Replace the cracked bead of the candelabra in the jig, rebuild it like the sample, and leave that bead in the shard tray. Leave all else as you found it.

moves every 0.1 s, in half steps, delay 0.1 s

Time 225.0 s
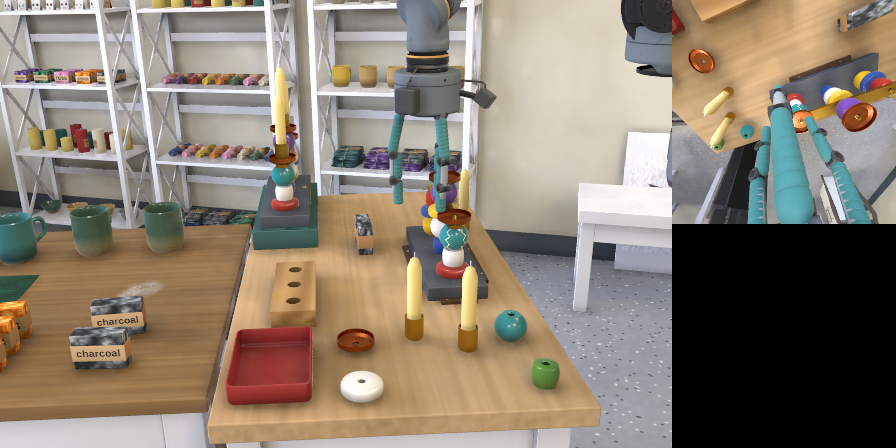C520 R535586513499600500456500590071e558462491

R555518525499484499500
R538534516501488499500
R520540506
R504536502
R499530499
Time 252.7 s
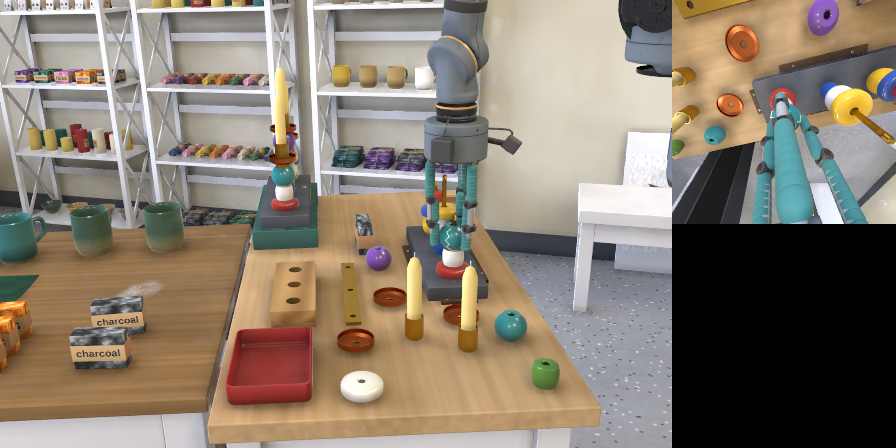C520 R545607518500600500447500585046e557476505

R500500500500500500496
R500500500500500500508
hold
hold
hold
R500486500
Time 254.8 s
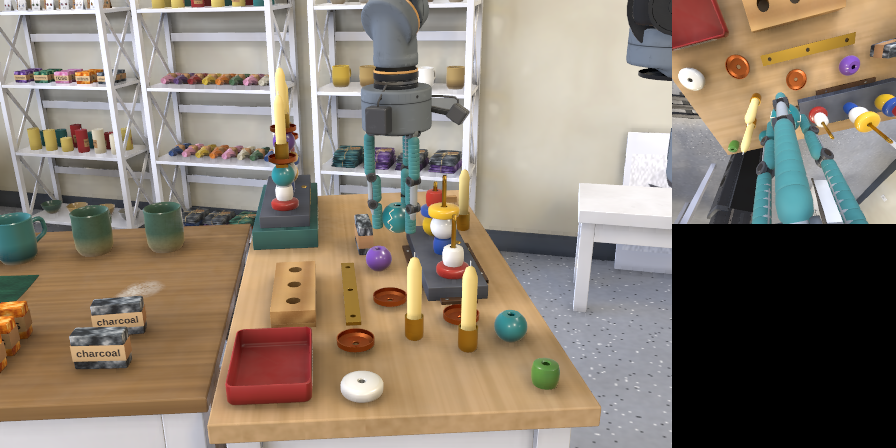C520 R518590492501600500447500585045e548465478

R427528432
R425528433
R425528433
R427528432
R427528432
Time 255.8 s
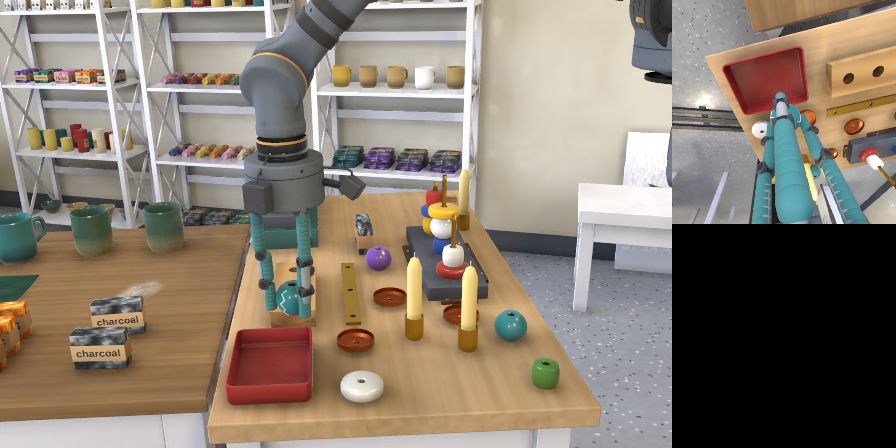C520 R481605457501600500447501585045e527492453

R481520483
R493520496
R499512501
hold
hold
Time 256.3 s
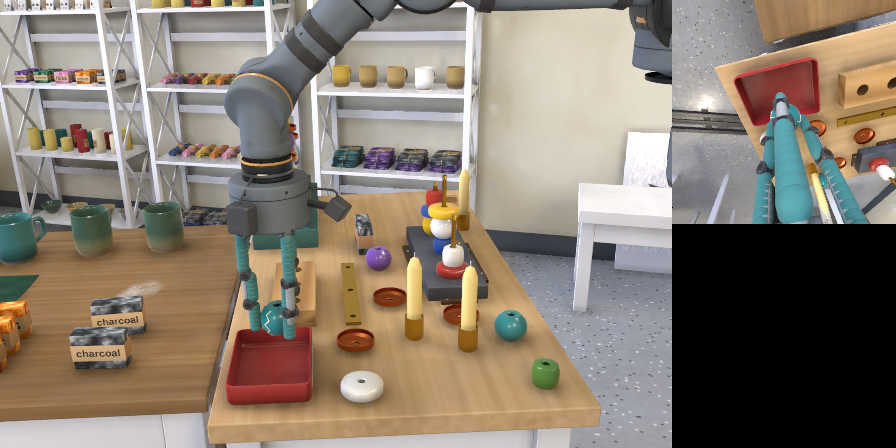C520 R477609454500600500447500585045e525500450

R497524500
R493548498
R494560500
R494556500
R499544499
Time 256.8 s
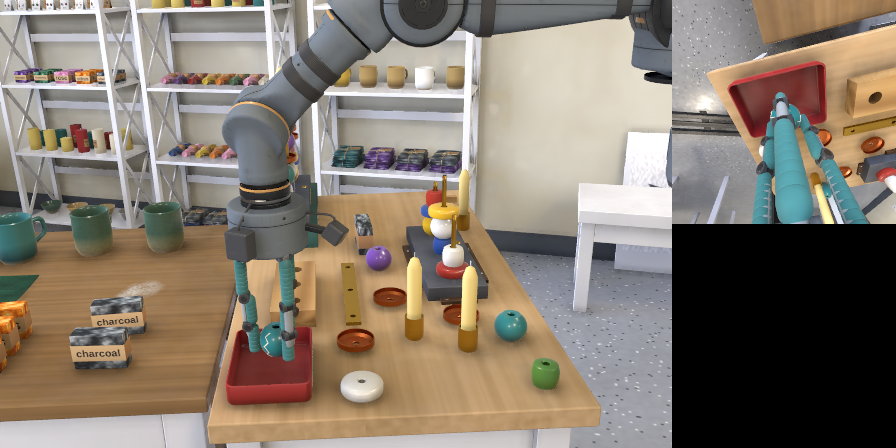C520 R476618454501600500447501585045e524509450

R500530500
R500514500
hold
hold
R500502500
hold
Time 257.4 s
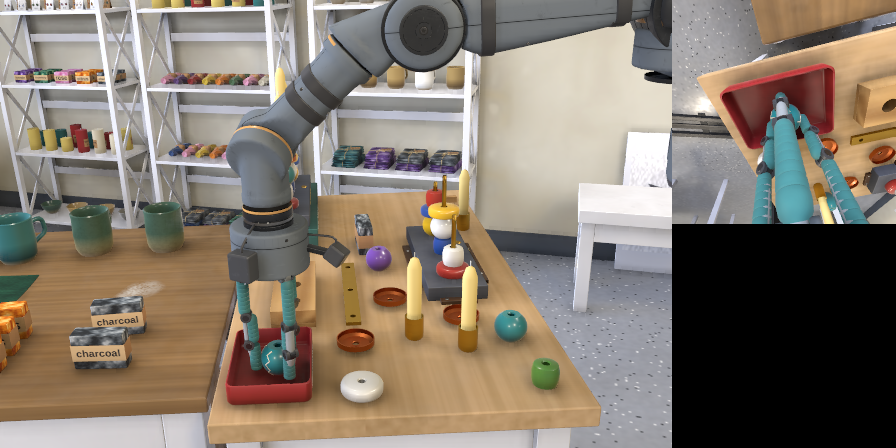C520 R476625454500600500447500585045e524516450

hold
R500504500500500500511
hold
hold
hold
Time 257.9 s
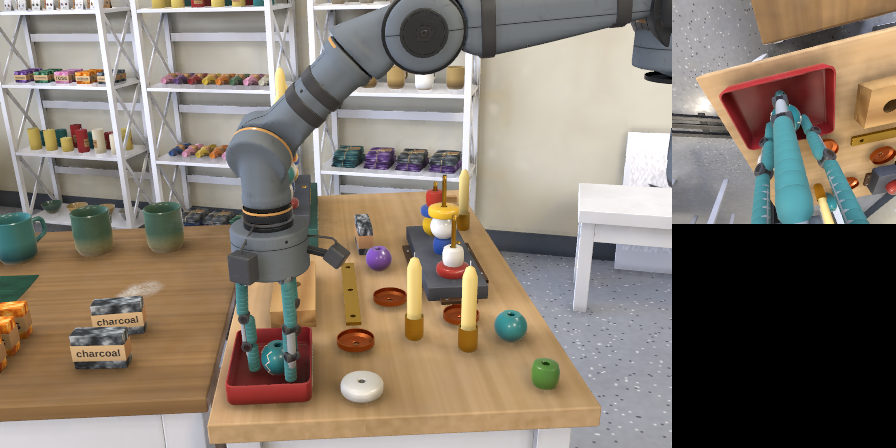C520 R476625454500600500447500585055e524516450

hold
hold
R500484500
R500468500
R500450500
R503442500501500499506
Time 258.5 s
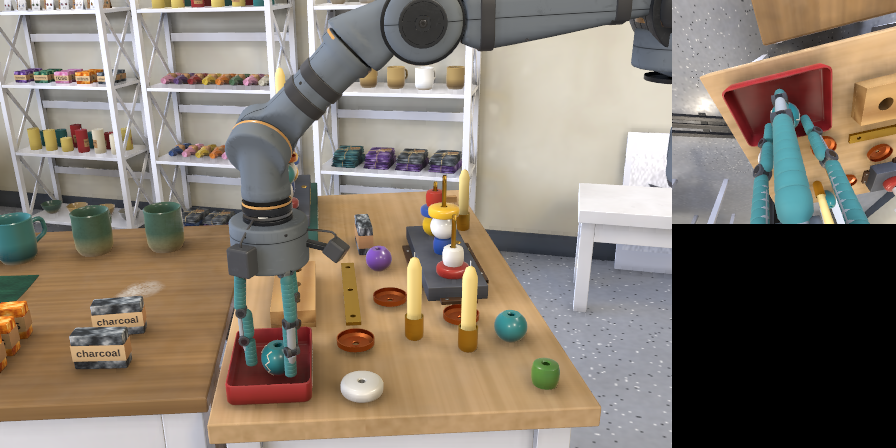C520 R476622454500600500447500585057e524513450

R514434503
R531430506500502500500e514410498
R556432513500504500500e524398502
R577438517500504497500e535398508
R590446522500504497500e541406511
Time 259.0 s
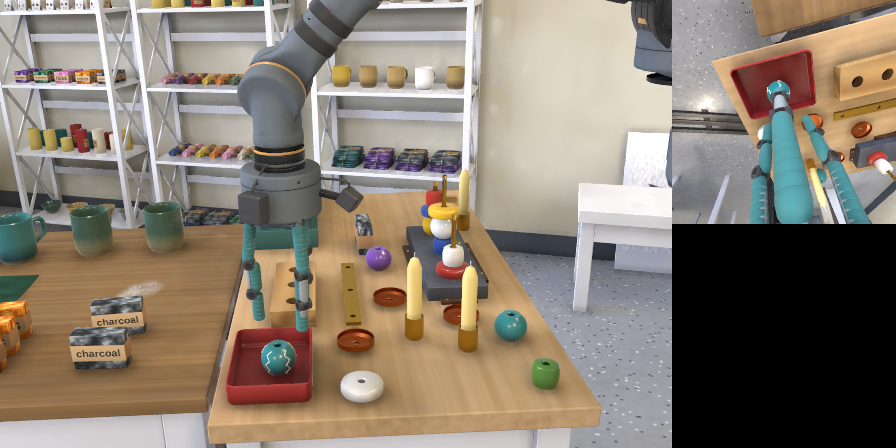C520 R480606455499600500448499585063e527491450

R594454523500506497500
R596458522
R597460521500504497500
R598464522500504497500
R600466524500506497500
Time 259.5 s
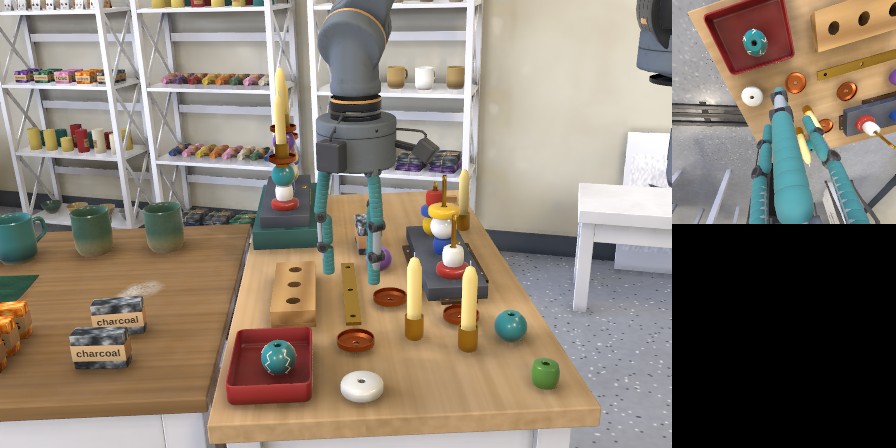C520 R507592461499600500452499588063e540468454

R601470525500506497500
R601472525499506496500
R601480525499504496500
R598488525500504497500
R583498520500504497500
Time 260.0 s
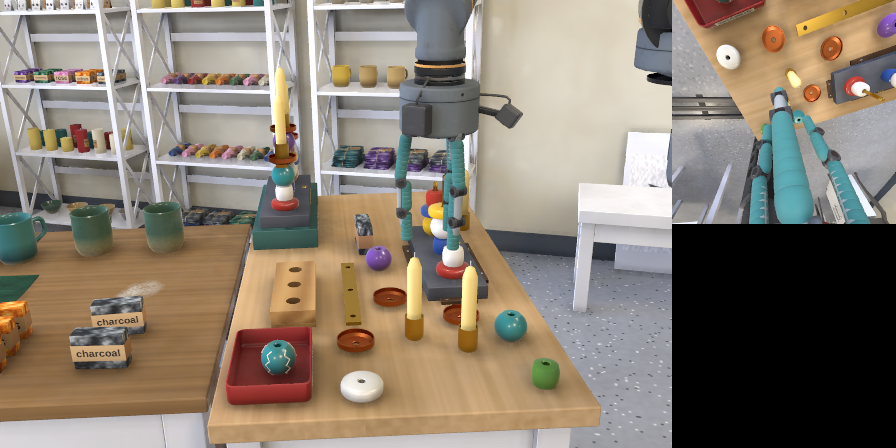C520 R534583467499600500456500590063e555454459

R565506516500504497500e521496516
R553512513e518506508
R551520510500502497500e517514506
R545532510e510526513
R539540509500504500500e508536514
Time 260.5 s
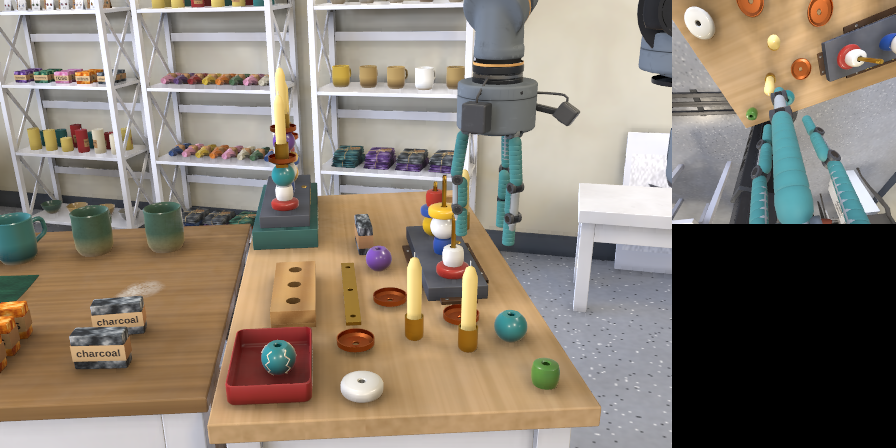C520 R552585471500600500458500591063e562453464

R534548509500504500500e521546502
R527558508501504499500
R520566506501504499500
R511562506501504499500
R503552506
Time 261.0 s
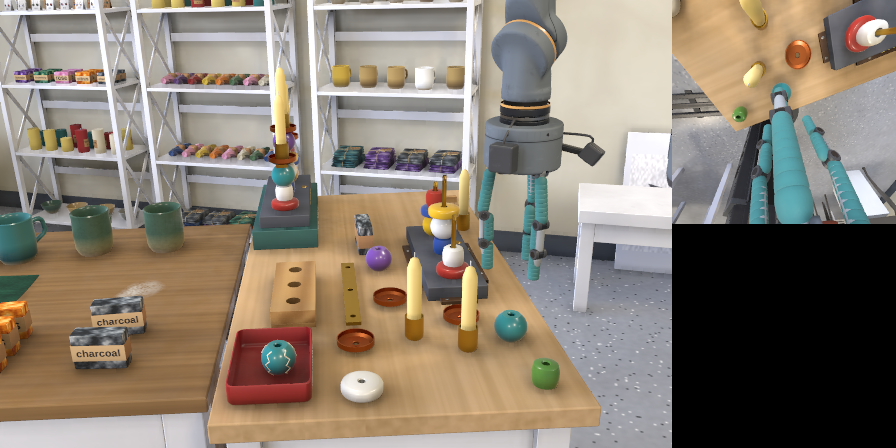C520 R561600473500600500462500592062e565467468

R499536501
R497524500
R499512501
hold
hold
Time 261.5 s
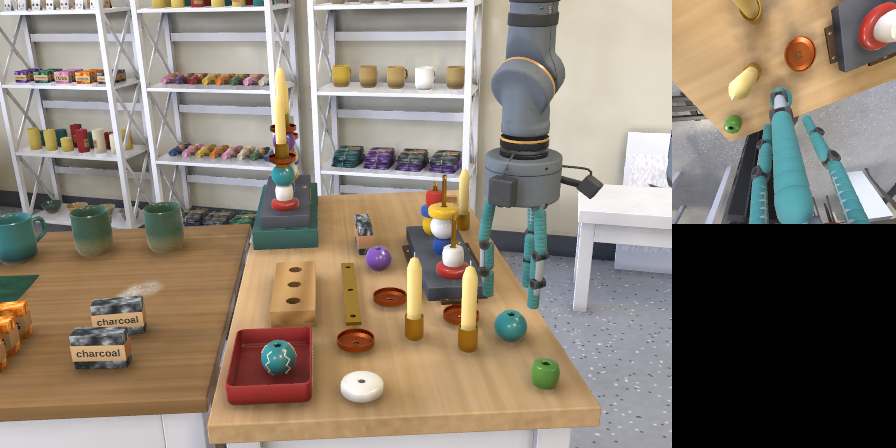C520 R561610474500600500462500593063e567477465

hold
hold
R499502499
R496520498
R492542497
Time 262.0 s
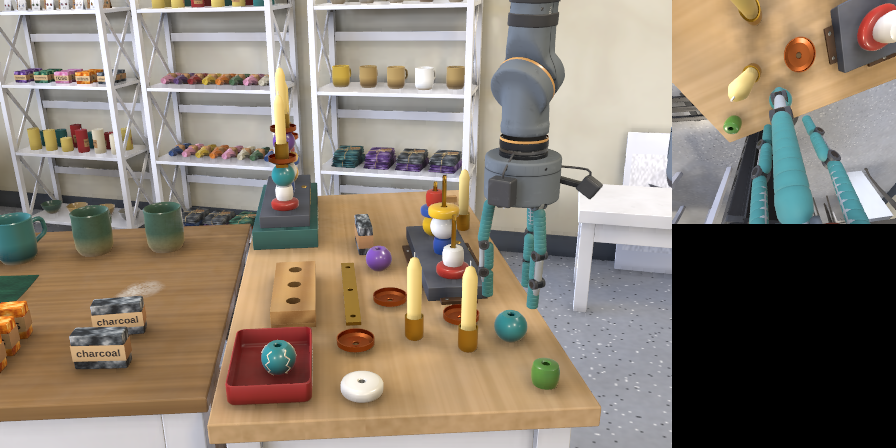C520 R561610474500600500462500593063e567477465

R493556498
R496560498
R500550500
R500534500
R499516501
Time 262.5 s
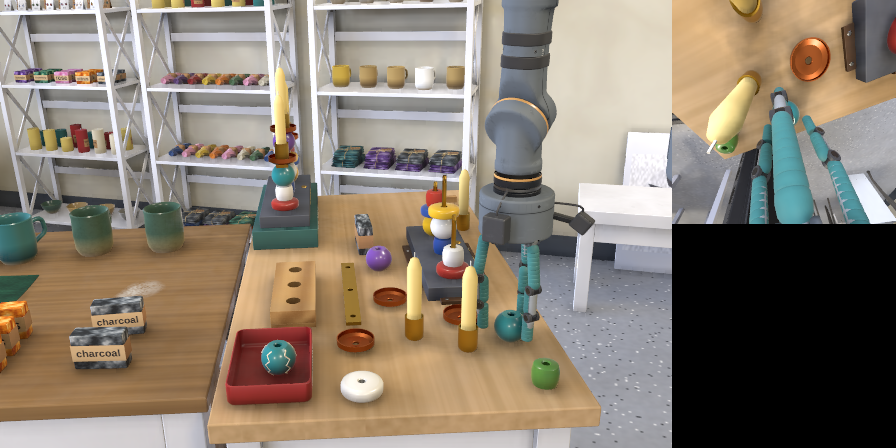C520 R560623473501600500462500593063e566491465

hold
hold
R500498500500500500482
hold
R500500500
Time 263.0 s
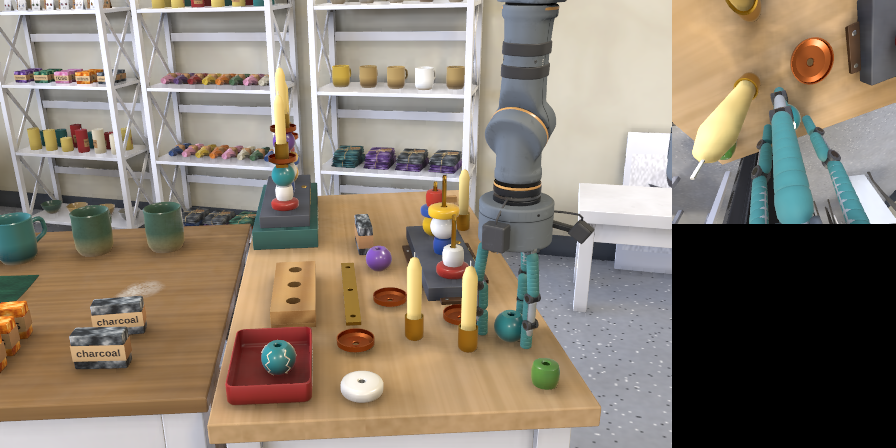C520 R560625473500600500462500593061e566493465

hold
hold
hold
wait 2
R500486500
R500470503
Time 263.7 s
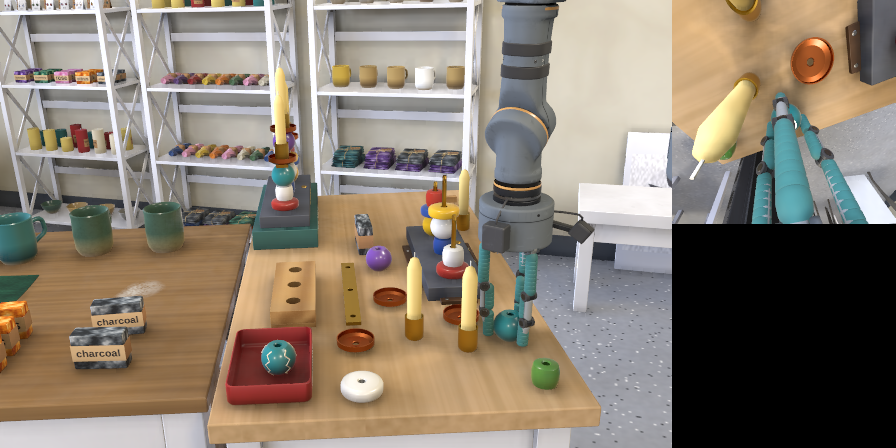C520 R560625473500600500462500593045e566493465

R494448517
R488432534500496500500
R482428556500494500500
R479432567497492500500
R481446565497492500500
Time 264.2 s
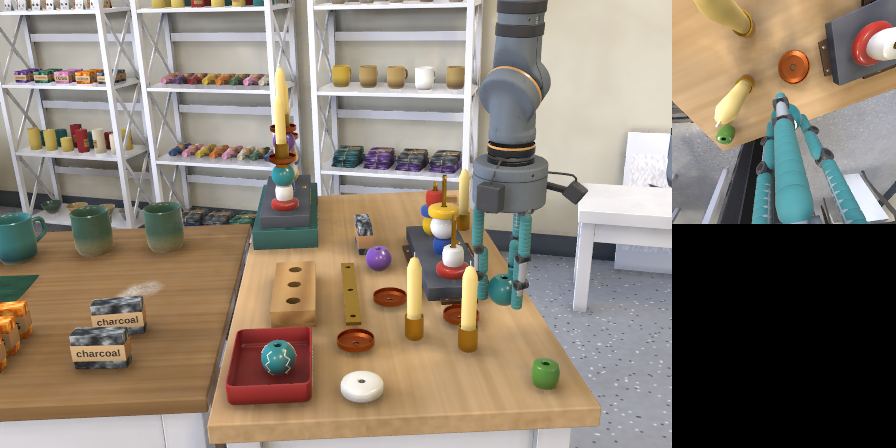C520 R557611480500600501460499592045e564479470

R486460555
R488466542500496500500
R486464538501496501500
R486470535501496501500
R489480529500496500500
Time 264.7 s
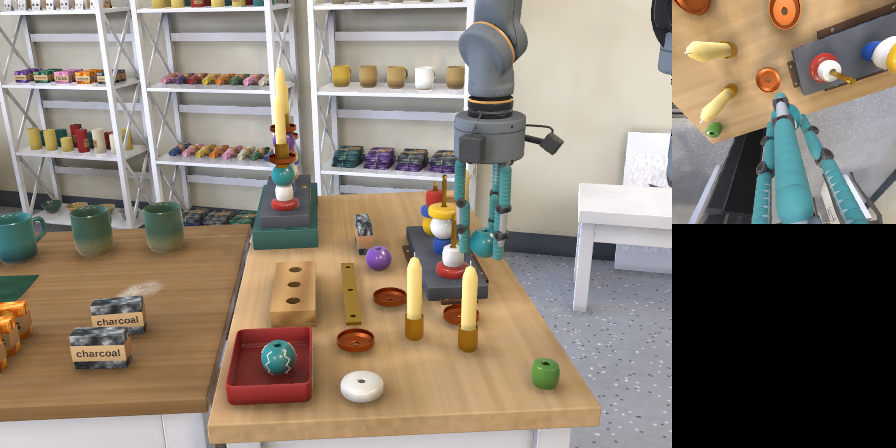C520 R553599494500600501456500590045e563468479

R491484525e479474556
R492484521500498500500e470466584
R497482525
R499482528499498501500e503474567
R498482521499498501500e510484546
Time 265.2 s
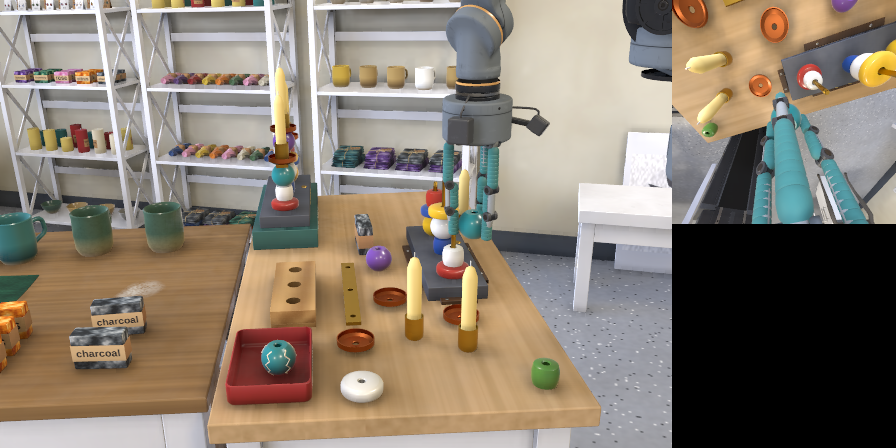C520 R550594501501600501453500588045e560463489

R497478520499496501500
R489470538499494501500
R482466556499492501500
R479472559500492500500
R482488553500494500500
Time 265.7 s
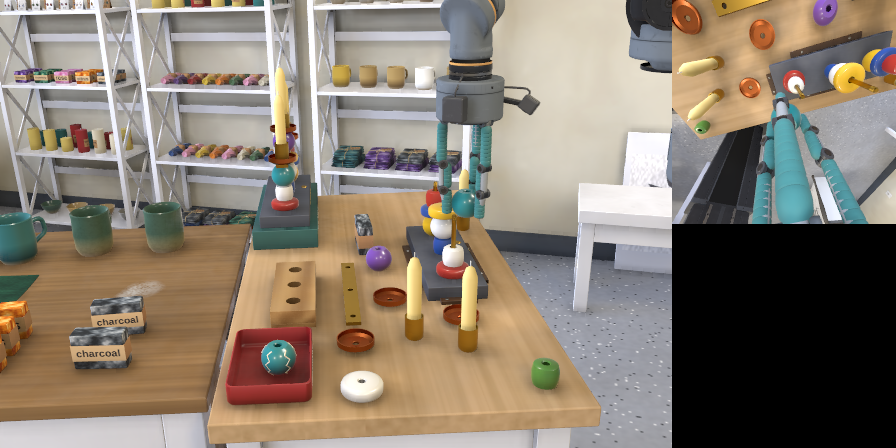C520 R548588510500600500450500586045e565459497

R488508534
R495520513
R499520501
R499514499
R500508500
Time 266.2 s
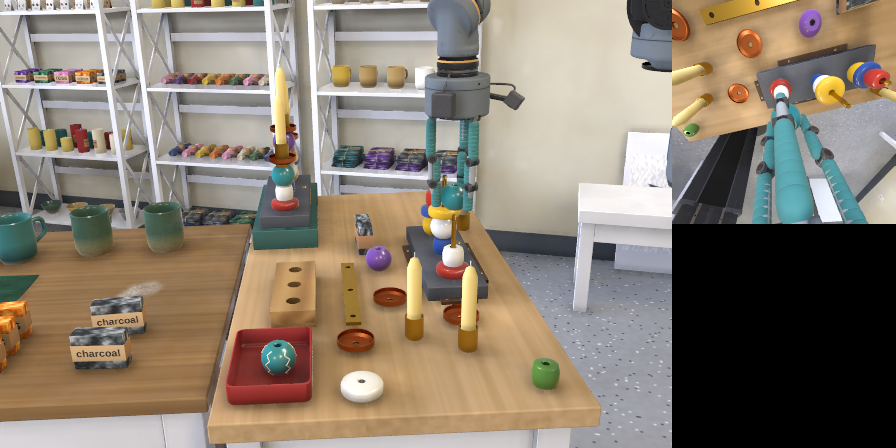C520 R545590518500600500448501585045e564462501

hold
hold
hold
R499502499
R499508499
R500512500
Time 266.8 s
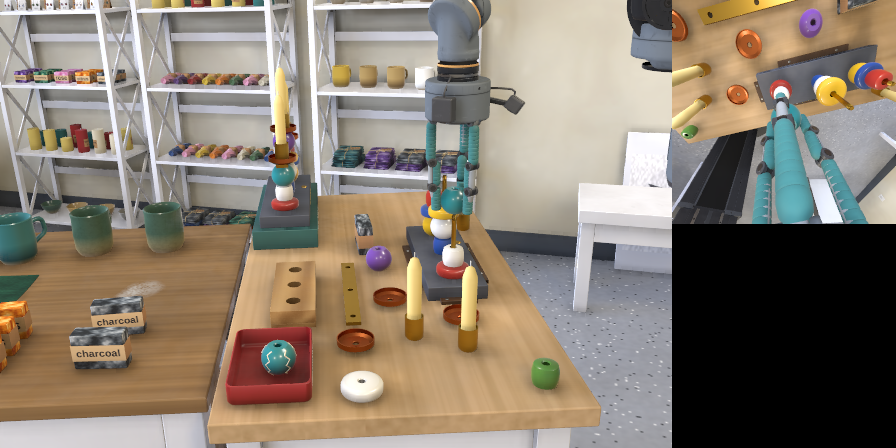C520 R545591518500600500448500585045e564463502

R500514500
R500510500
hold
hold
hold
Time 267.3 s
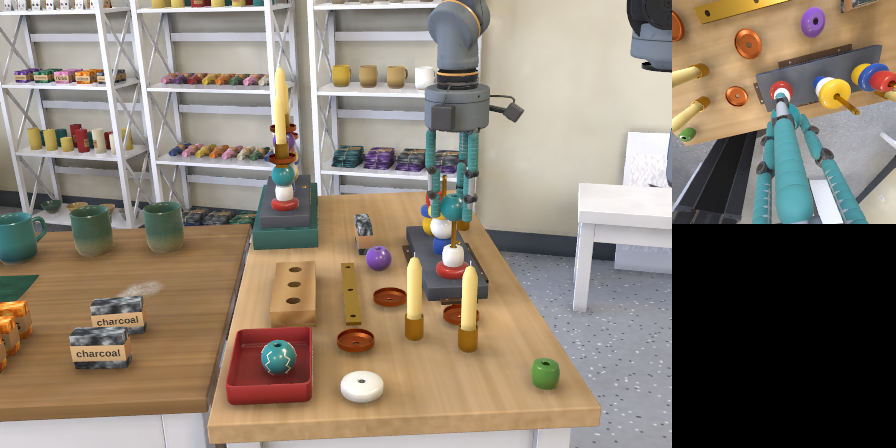C520 R545594518500600500448500585045e562465503

R500524500
R501550501
R500556500
R500544500
R500530500
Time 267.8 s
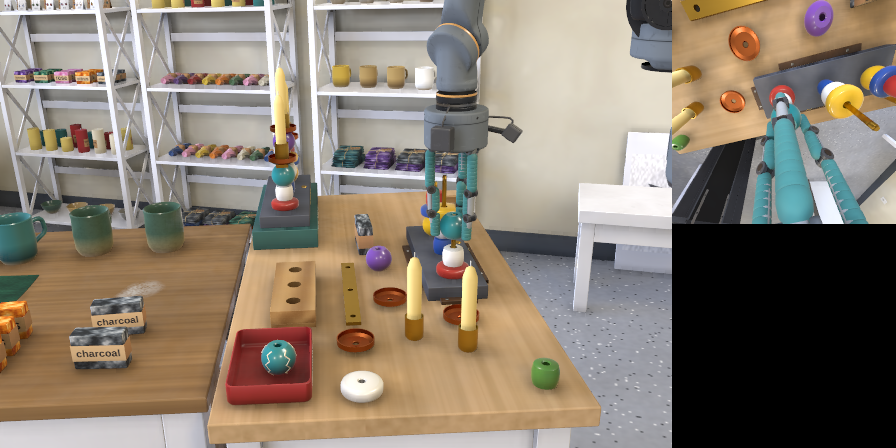C520 R545602518500600500448500585045e559471506

R500518500
R500508500
hold
hold
R500500500500500500514
hold
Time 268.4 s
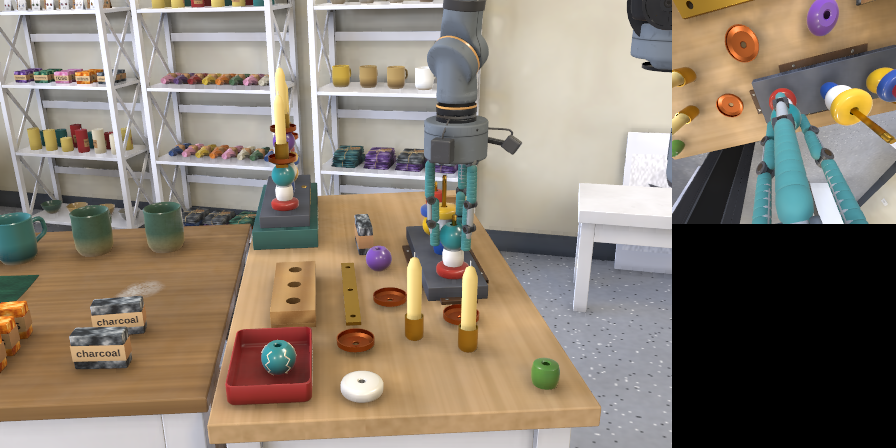C520 R545607518500600500448500585045e557475508

hold
hold
hold
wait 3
R500486500
R500468500
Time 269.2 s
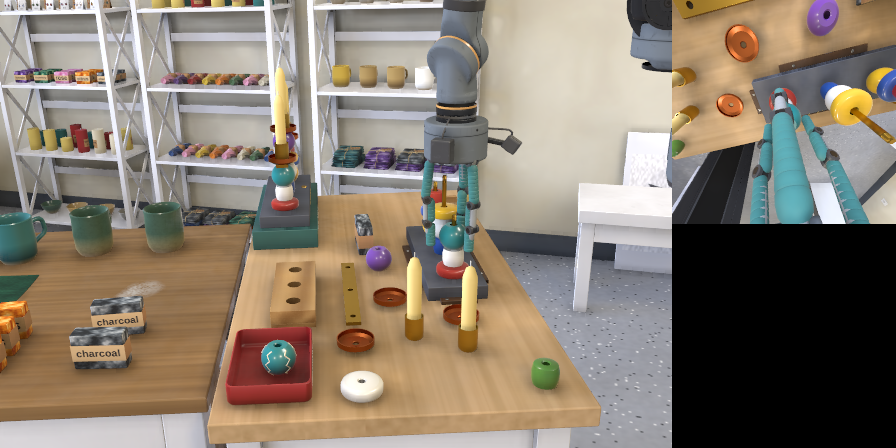C520 R545607518500600500448500585060e557475508

R501454499
R500450500
R489456500
R473468498500498500493
R446490496
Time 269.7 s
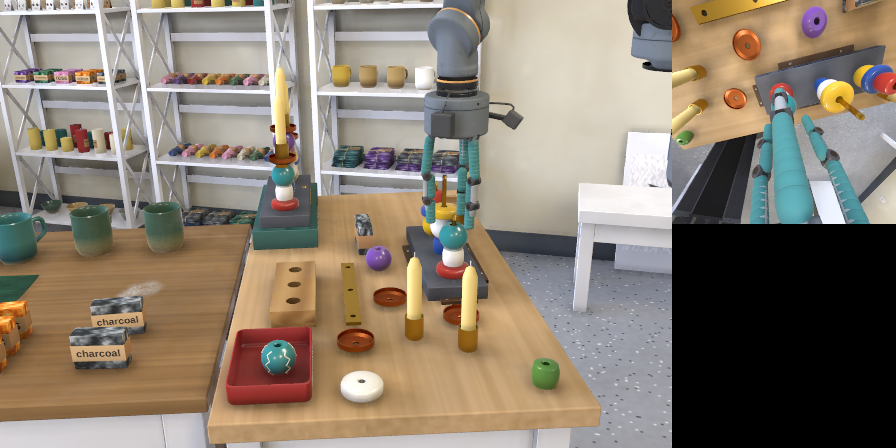C520 R545596518500600500448500585060e561466503

R424510495
R411526494
R405536493
R407540492
R411542494
